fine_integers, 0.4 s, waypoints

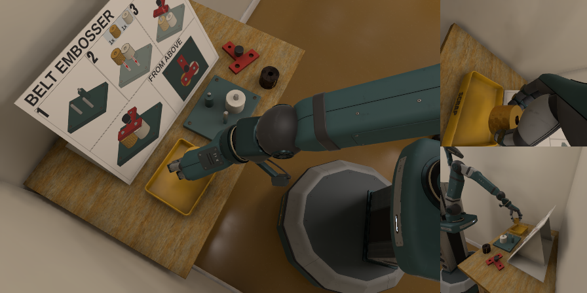R 615 98 116, 26 -31 -91, 78 63 0, 41, tips 16 18 124, 21 74 125, 4 74 126. Camera 541 273 718, 5 -34 -94, -97 -24 3
61491,9756,11570,11884,24828,-2459,4063,1648,1839,12431,2096,7391,12529,426,7413,12571

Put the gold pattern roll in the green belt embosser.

59274,414,12372,13913,23886,-2977,2600,1545,4038,11931,2024,5915,12218,412,6588,12327
